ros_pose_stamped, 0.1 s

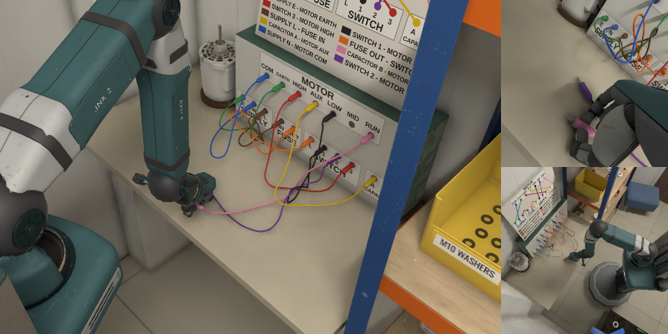R 498 -64 795, 4 10 -99, 94 -33 0, 1, tips 18 35 106, 19 57 107, 7 44 63. Base. Camera -258 -393 1717, 69 19 -70, 27 -96 1
pose: {position: {x: 0.4981, y: -0.0640, z: 0.7948}, orientation: {x: -0.815, y: -0.577, z: -0.046, w: 0.031}}
gripper: {position: 0.0009}
thumb: {thumb_x: 0.0175, thumb_y: 0.0346, thumb_z: 0.1056}
index: {index_x: 0.0186, index_y: 0.0568, index_z: 0.1070}
middle: {middle_x: 0.0067, middle_y: 0.0443, middle_z: 0.0634}
base: {forward: 0.0000, left: 0.0000, turn_left: 0.000}

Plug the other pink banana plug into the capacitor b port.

pose: {position: {x: 0.5015, y: -0.0616, z: 0.7942}, orientation: {x: -0.858, y: -0.497, z: -0.111, w: 0.060}}
gripper: {position: 0.0000}
thumb: {thumb_x: 0.0183, thumb_y: 0.0384, thumb_z: 0.1042}
index: {index_x: 0.0186, index_y: 0.0538, index_z: 0.1057}
middle: {middle_x: 0.0068, middle_y: 0.0445, middle_z: 0.0624}
base: {forward: 0.0001, left: 0.0000, turn_left: 0.000}
